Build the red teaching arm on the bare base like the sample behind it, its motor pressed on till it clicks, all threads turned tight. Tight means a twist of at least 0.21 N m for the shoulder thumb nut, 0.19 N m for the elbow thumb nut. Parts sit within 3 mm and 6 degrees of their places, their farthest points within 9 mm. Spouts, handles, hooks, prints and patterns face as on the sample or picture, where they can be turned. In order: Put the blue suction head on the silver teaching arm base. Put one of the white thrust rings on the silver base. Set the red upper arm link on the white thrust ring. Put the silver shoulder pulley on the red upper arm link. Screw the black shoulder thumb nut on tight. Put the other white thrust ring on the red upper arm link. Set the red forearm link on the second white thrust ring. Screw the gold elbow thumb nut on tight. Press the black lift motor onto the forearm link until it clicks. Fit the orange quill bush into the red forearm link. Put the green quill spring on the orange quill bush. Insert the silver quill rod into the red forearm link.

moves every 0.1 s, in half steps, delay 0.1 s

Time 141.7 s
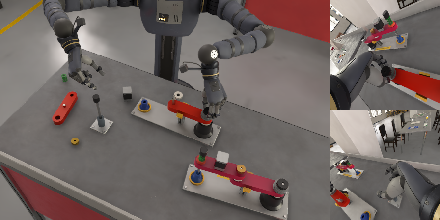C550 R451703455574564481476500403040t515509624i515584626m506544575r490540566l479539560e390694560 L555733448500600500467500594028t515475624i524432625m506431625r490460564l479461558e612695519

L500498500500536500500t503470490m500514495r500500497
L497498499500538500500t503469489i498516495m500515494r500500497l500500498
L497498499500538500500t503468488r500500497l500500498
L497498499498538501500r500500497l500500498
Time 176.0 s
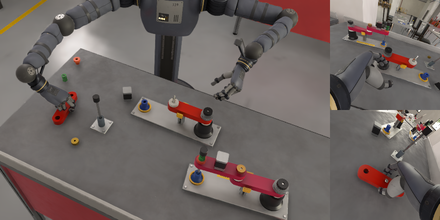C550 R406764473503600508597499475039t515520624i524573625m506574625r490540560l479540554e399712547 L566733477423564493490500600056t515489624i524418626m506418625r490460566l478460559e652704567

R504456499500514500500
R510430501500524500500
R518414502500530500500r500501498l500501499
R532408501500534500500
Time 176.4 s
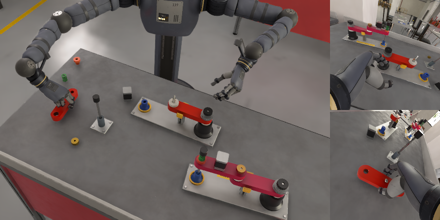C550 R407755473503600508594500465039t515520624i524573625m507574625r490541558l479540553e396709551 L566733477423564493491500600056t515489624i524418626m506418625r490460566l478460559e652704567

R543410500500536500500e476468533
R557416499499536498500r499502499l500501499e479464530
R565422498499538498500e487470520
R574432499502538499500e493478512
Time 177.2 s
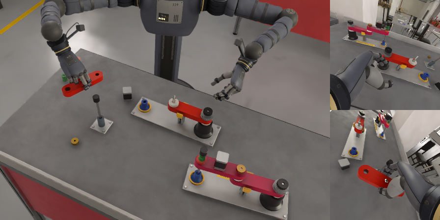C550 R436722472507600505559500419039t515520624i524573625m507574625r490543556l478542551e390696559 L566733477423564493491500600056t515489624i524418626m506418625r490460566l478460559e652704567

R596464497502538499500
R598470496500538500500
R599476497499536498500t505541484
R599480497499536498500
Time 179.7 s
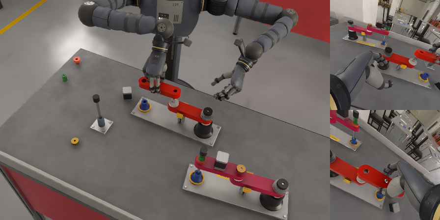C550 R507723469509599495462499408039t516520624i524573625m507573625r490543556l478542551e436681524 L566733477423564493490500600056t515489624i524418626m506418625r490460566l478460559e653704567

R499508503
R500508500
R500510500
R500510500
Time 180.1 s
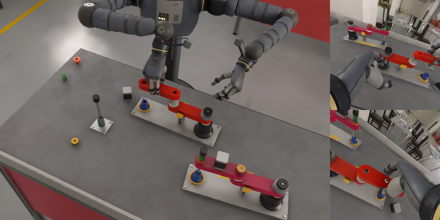C550 R507725469509599495462499408039t516520624i524573625m507573625r490543556l478542551e436683524 L566733477423564493490500600056t515489624i524418626m506418625r490460566l478460559e653704567

R498510501
R498508501
R500508500
R501510502
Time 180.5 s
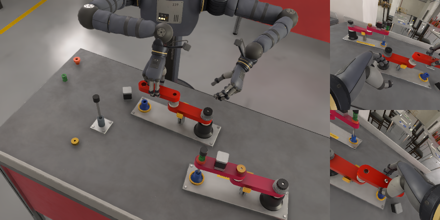C550 R507728469509599495462499408039t516520624i524573625m507573625r490543556l478542551e436684523 L566733477423564493490500600056t515489624i524418626m506418625r490460566l478460559e653704567

R501510502
R500508500
R500510500
R500510500
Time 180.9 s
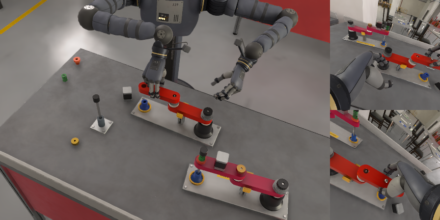C550 R507730469509599495462499408039t516520624i524573625m507573625r490543556l478542551e436685523 L566733477423564493490500600056t515489624i524418626m506418625r490460566l478460559e652704567

R501510502
R499508503
R498508501
R500508500
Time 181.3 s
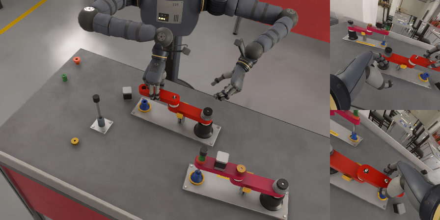C550 R507733469509599495462499408039t516520624i524573625m507573625r490543556l478542551e435687523 L566733477423564493490500600056t515489624i524418626m506418625r490460566l478460559e653704567

R500504500
hold
hold
Rt503524494i498488497m499488496
Rt500502500i500499500m500499500
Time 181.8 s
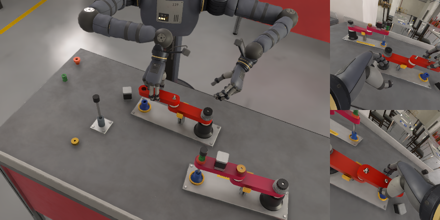C550 R507734469509599495462499408039t516520624i524573625m507573625r490543556l478542551e435687523 L566733477423564493490500600056t515489624i524418626m506418625r490460566l478460559e653704567

Rt500499500i500501500m500501500
Rt500498500i500503500m500503500
R500498500t500498500i500504500m500504500
Rt500493499i500507500m500506500r500499502l500499501
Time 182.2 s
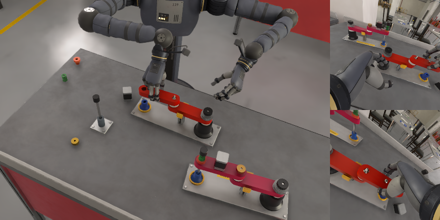C550 R507733469509599495462499408045t516516624i524576625m506576625r490543556l478542551e435687523 L566733477423564493490500600056t515489624i524418626m506418625r490460566l478460559e653704567

Rt500489500i500511500m500511500r500498504l501498503
Rt499499500i500501500m500501500r501497505l501498506
R498486501i500496500r500499506l500500504e499488503
R498468501i500495500l500500502e501476504
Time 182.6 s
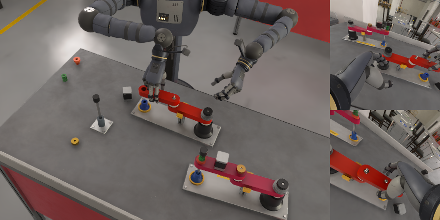C550 R507733469509599495462499408058t515510624i524583625m506583626r490541560l478539556e435686523 L566733477423564493490500600056t515489624i524418626m506418625r490460566l478460559e653704567

R494454494499498503500t500503500r500501503l500500502
R490450485r500500502
R480454465501500502500r500500502
R465462446501500502500l501500501
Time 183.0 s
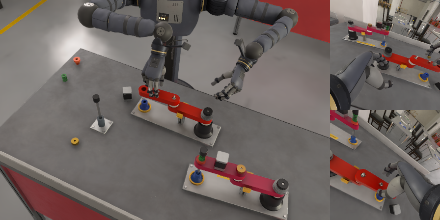C550 R505723467508600495463499407051t515514624i524579625m506580626r490541564l478540558e436681524 L566733477423564493490500600056t515489624i524418626m506418625r490460566l478460559e653704567

R451472432501498502500r500499501l501500501
R438484424501498502500
R428494423e489500505
R421498427499500503500e488506503
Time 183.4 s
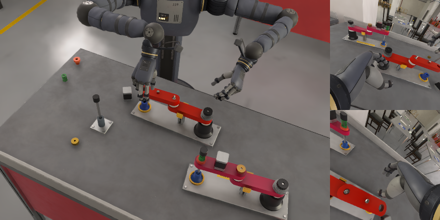C550 R493718452507600497464500407051t515514624i524579625m506580626r490540566l479540559e434681525 L566733477423564493490500600056t515489624i524418626m506418625r490460566l478460559e653704567

R417502435499500503500e487510502
R413510440
R410512447499498503500
R407516453
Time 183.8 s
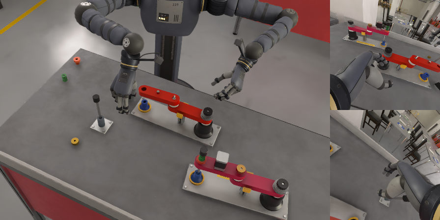C550 R475719437505600498464500407051t515514624i524579625m506580626r490540566l479540559e431684525 L566733477423564493490500600056t515489624i524418626m506418625r490460566l478460559e653704567

R404522463499500503500
R404528470
R404536477501500502500e473518510
R404542484501498502500e470516513
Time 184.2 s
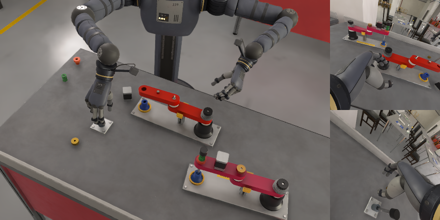C550 R456724430503600498465499406051t515514624i524579625m506580626r490540566l479540559e427688526 L566733477423564493490500600056t515489624i524418626m506418625r490460566l478460559e653704567

R407550494499498503500
R413560499
R426572503501500502500
R438582507501500502500
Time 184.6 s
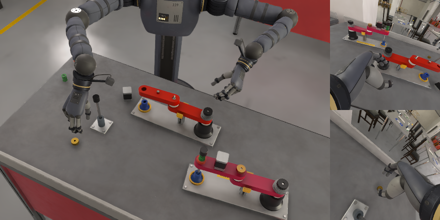C550 R434737428502600499466500406051t515514624i524579625m506580626r490540566l479540559e418695530 L566733477423564493490500600056t515489624i524418626m506418625r490460566l478460559e653704567

R457584507499498503500
R473578506
R488560503501500502500
R495542503
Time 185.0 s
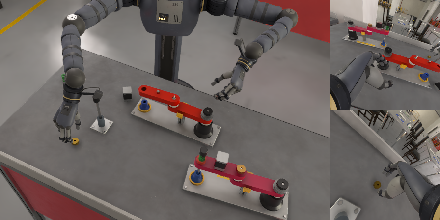C550 R425754429501600499467500406051t515514624i524579625m506580626r490540566l479540559e415704532 L566733477423564493490500600056t515489624i524418626m506418625r490460566l478460559e653704567

R501524502
hold
R500500500
hold
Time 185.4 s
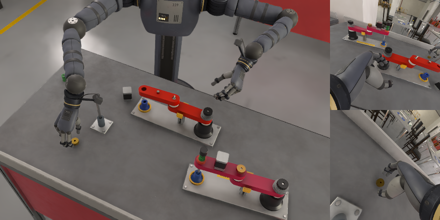C550 R425759430500600500466500406051t515514624i524579625m506580626r490540566l479540559e415705532 L566733477423564493490500600056t515489624i524418626m506418625r490460566l478460559e653704567

Rt500501500i500498500m500498500
R500508500t500505500i500495500m500495500e502496496
R500520500i500495500m500495500
R500524500t500504500i500495500m500495500
R500522500t500504500i500495500m500495500
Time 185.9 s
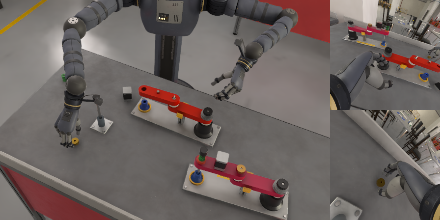C550 R425761429500600500466500406043t515518624i524575625m506576626r490540566l479540559e416705532 L566733477423564493490500600056t515489624i524418626m506418625r490460566l478460559e653704567

R500512500t500504500i500495500m500495500
R500506500t500504500i500495500m500494500
Rt500504500i500495500m500494500
Rt500504500i500495500m500494500
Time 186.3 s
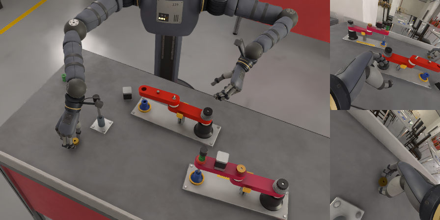C550 R425764429500600500466500406032t515522624i524569625m506569626r490540566l479540559e416707531 L566733477423564493490500600056t515489624i524418626m506418625r490460566l478460559e652704567

Rt500504500i500495500m500494500
Rt499500500i500494500m500499500
Rt500505499i499498499m500498499
Rt501512497i499496498m500495497r500501498l500500499
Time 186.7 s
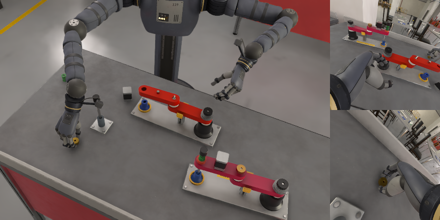C550 R425764429500600500466500406026t515524625i524564626m506564626r490540566l479540559e416707531 L566733477423564493490500600056t515489624i524418626m506418625r490460566l478460559e652704567

Rt502517496i499495498m500493497r500500497l500500497
Rt501513497i499495499m500494498r500500497
Rr500500497l501501498
R501484502500496500500i499494498m499494498r500500497l501501498
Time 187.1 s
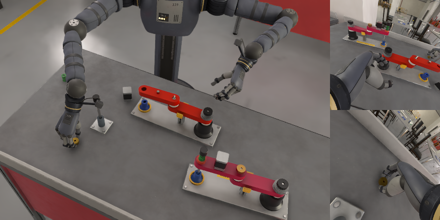C550 R425764429500600500466500406024t515526624i524564625m507564625r490540563l479540556e416707531 L566733477423564493490500600056t515489624i524418626m506418625r490460566l478460559e652704567

R503464501500492500500t501513497r500500497l501501498
R507436500500488500500r500500497l500500498
R514412500500484500500r500501497l500500498
R530402502500480500500l500500498
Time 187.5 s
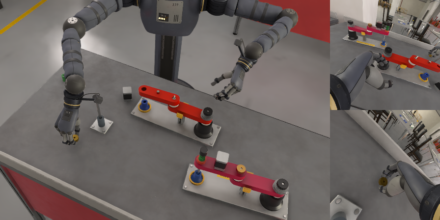C550 R426754429500600500473500404024t515526624i524564625m506564625r490540559l479541554e415702532 L566733477423564493491500600056t515489624i524418626m506418625r490460566l478460559e652704567

R545400504500478500500r500501498l500501498e505454497
R560408504501478502500e514454493
R572416508500478500500e516460492
R584430512500478500500r499501499
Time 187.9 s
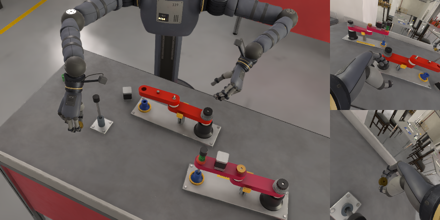C550 R437733430500600500489500401024t515526624i524564625m506564625r490541557l478542551e417693531 L566733477423564493490500600056t515489624i524418626m506418625r490460566l478460559e652704567

R591440515500478500500
R599450519502478499500
R601460522500478500500
R601468527500478500500e524482489
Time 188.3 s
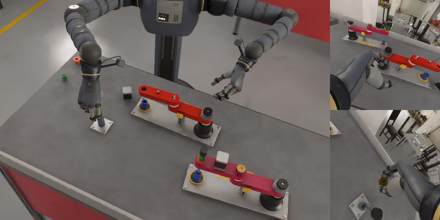C550 R457721434500600500506500400024t515526624i524564625m506564625r490542556l478542551e422688529 L566733477423564493490500600056t515489624i524418626m506418625r490460566l478460559e652704567

R604476530502478499500e527480490
R604482535500478500500e525486491
R603486537500478500500e525492491
R603490540502478499500e528494489
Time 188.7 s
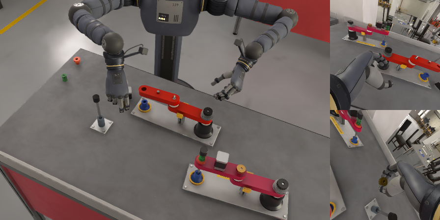C550 R477716440499600500521500402024t515526624i524564625m506564625r490542556l478542551e426685527 L566733477423564493490500600056t515489624i524418626m506418625r490460566l478460559e652704567

R601496544502478499500e528494489
R601502548500476500500e528498489
R598504551499476498500e528498489
R596512555499476498500
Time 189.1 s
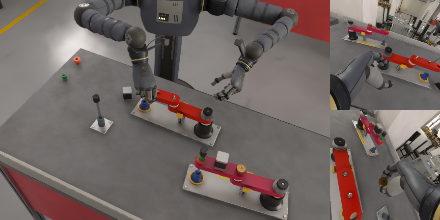C550 R503715451499600500540500408024t515526624i524564625m506564625r490542556l478542551e434684524 L566733477423564493490500600056t515489624i524418626m506418625r490460566l478460559e652704567

R592518557500476500500
R571522547502478499500
R545524533502484499500
R523522516500490500500
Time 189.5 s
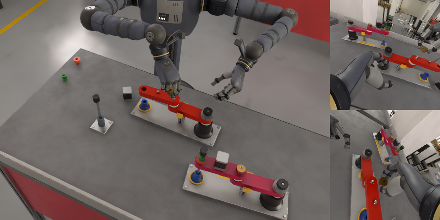C550 R519719461500600500553500416024t515526624i524564625m506564625r490542556l478542551e438685522 L566733477423564493490500600056t515489624i524418626m506418625r490460566l478460559e652704567

R506516506500494500500
R501508502
hold
hold
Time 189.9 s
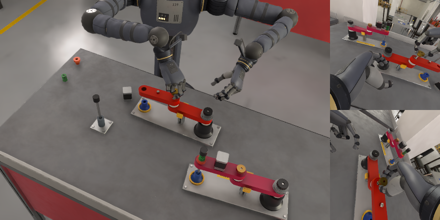C550 R522723463500600500558500419024t515526624i524564625m506564625r490542556l478542551e439687522 L566733477423564493491500600056t515489624i524418626m506418625r490460566l478460559e652704567

R500502500497498499500
R499506498496498501500
R499512498
R500514500
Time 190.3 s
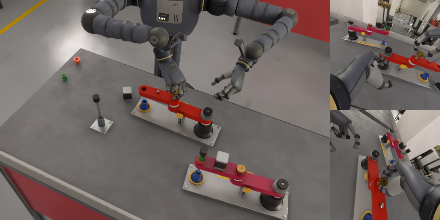C550 R522724463500600498559499419024t515526624i524564625m506564625r490542556l478542551e438688522 L566733477423564493490500600056t515489624i524418626m506418625r490460566l478460559e652704567

R500516500
R500516500
R500512500
R500506500
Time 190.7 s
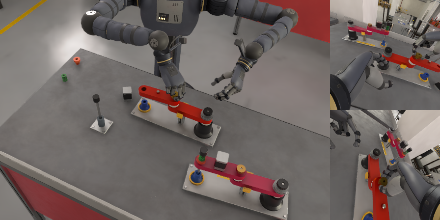C550 R522727463499600498559499419024t515526624i524564625m506564625r490542556l478542551e438690522 L566733477423564493490500600056t515489624i524418626m506418625r490460566l478460559e652704567

Rt501515496i499493498m500493497r500501499
Rt501516496m500492497
Rt502517495
Ri498492498
R502502499t501513497i499494499m500494498
R506500491502500499500t500504499i500498499m500498499
R511500483503500498500t500499500i500501500m500501500e518494495
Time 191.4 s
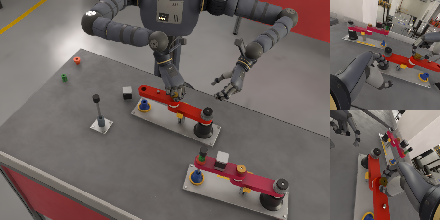C550 R523727462500600499559499419024t515524624i524563625m506563625r490543556l478542551e439690521 L566733478423564493491500600056t515489624i524418626m506418625r490460566l478460559e652704567

R510500486t500499500i500503500m500503500
R506500491t500501500i500505501m500505501
Rt500502499i500505500m500505500
Rt501498499i500510500m500511500r500499504l500499502
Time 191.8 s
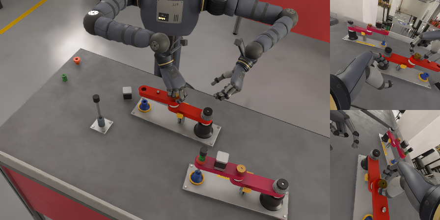C550 R524727461500600500559500419037t514516625i524568625m506567625r490543556l478542551e441689521 L566733478423564493491500600056t515489624i524418626m506418625r490460566l478460559e652704567

Rl501498505
Ri500506500r500498507l500499504
R511500498
R527500501r500500503l500500502
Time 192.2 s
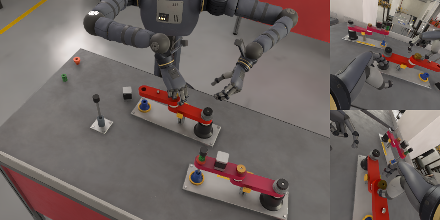C550 R525727460500600499559499419049t514513624i524576625m506577625r490540563l478540556e441689521 L566733477423564493490500600056t515489624i524418626m506418625r490460566l478460559e653704567

R536500493t501503500r500500502
R538500478t503506500r500500502l500500502
R522500464t502509500r500500502
R500502457t499511500l500500501
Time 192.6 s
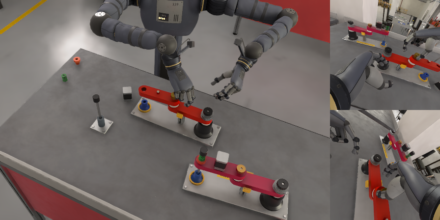C550 R532727457500600500559500419051t519511624i524576625m506577625r490540565l478540558e449690519 L566733478423564493490500600056t515489624i524418626m506418625r490460566l478460559e653704567

R478502462t496510500r500500501l501500501
R459502477500500500500t493506500
R452500500t493501500l501499501
R459502522t493495500
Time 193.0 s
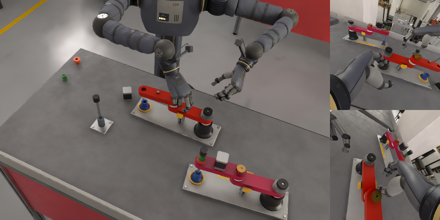C550 R527727452500600500558500419037t518525624i524576625m506577625r490540566l479540559e450691519 L566733477423564493490500600056t515489624i524418626m506418625r490460566l478460559e653704567

R476502537t496491501
R500500543t499489501e474490508
R520498535t502490501
R538498521t505492501
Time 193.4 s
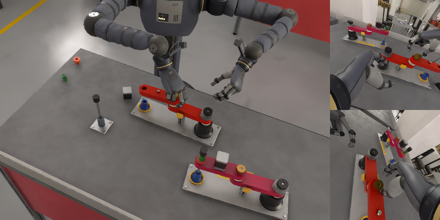C550 R523727459500600500558499419045t507518624i524576625m506577625r490540566l479539559e441690521 L565733477423564493491500600056t515489624i524418626m506418625r490460566l478460559e652704567

R544500502t508497501
R540500481t510503500
R524500463t508510500 L504502499
R500502457t504513500 L501502497
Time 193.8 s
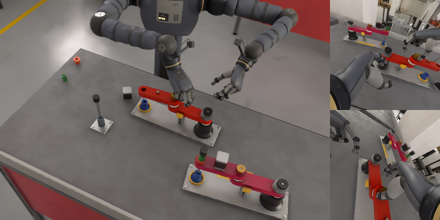C550 R532727457500600500559500419057t519505624i524576625m506577625r490540566l479539559e450690519 L566733478423564493491500600056t515489624i524418626m506418625r490460566l478460559e653704567

R478502462t499513500
R459502477t495510500
R453502497t493504500
R455504520t490497500
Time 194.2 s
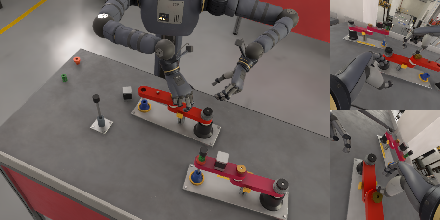C550 R527727453501600500558500419033t523529623i524576625m506577625r490540566l479539559e447691519 L566733477423564493490500600056t515489624i524418626m506418625r490460566l478460559e653704567

R470504534t489489501
R491504544t492482502e469492508
R519502540t497481502
R539500522t503485501
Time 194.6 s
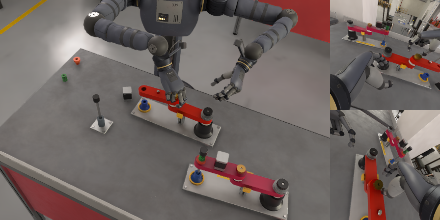C550 R524728459500600500558500419046t507516623i524576625m506577625r490540566l479539559e441690521 L565733477424564493491500600056t515489624i524418626m506418625r490460566l478460559e652704567

R545500499t506491501
R539500479t509499501 L504500499
R525500465t509507501 L503500501
R503502457t505512501
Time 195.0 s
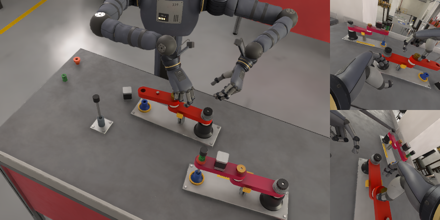C550 R531727457500600500559500419061t518501624i524576625m506577625r490540566l479539559e450690519 L566733478423564493491500600056t515489624i524418626m506418625r490460566l478460559e653704567

R478502462t500515500 L499502498
R459502477t495514500
R451502494t489513500
R451504513t485504500
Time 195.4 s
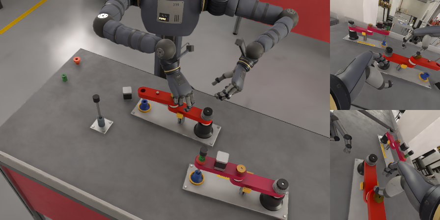C550 R529727453501600500558500419041t529521624i524576625m506577625r490540566l479539559e450691519 L567733478423564492490500600056t515489624i524418626m506418625r490460566l478460559e653704567

R464506529t484494501 L494500499
R484506541t485482502e467496508
R509506539t491475503e492490503
R536504526t499474503
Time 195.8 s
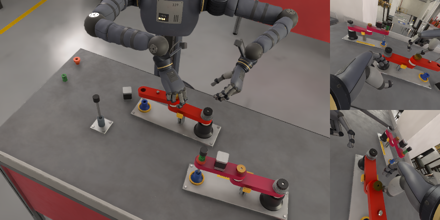C550 R523727458500600500558499419032t506530621i524576625m506577625r490540566l479539559e441690521 L565733477423564493491500600056t515489624i524418626m506418625r490460566l478460559e652704567

R548504504t504481502 L504498502
R547502481t509491502 L507498500
R534502464t514502502
R515502450t515512502
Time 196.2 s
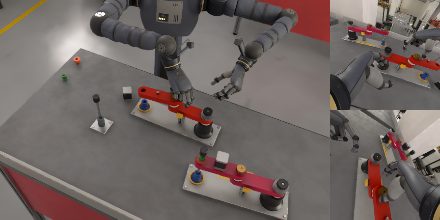C550 R530727458500600500559500419067t506495623i524576625m506577625r490540566l479539559e447690520 L565732478423564493491500600056t515489624i524418626m506418625r490460566l478460559e652705567

R485504445t507520501
R452506460t498521500
R432504492t492517499 L493502497
R436502530t491507499
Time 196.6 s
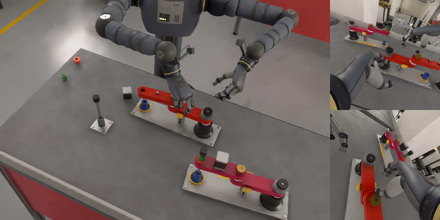C550 R526728450500600500558500419041t521521624i524576625m506577625r490540566l479539559e448692519 L567733477423564493490500600056t515489624i524418626m506418625r490460566l478460559e653705567

R462498556t493500500e433494515 L494498502
R498496566t495498501e456488512
R516498549t498495501e484486505 L506500501
R510502522t500497501e498494501
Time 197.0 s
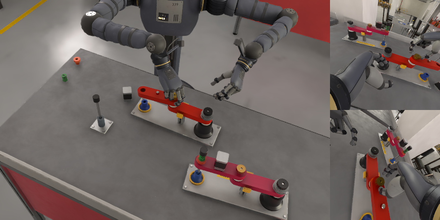C550 R522728462501600499559499419042t514520624i524576625m506577625r490540566l479539559e438690521 L566733477423564493491500600056t515489624i524418626m506418625r490460566l478460559e652704567

Rt501498500
Rt501499500
hold
R500494500500504500500t500491500i500508500m500508500
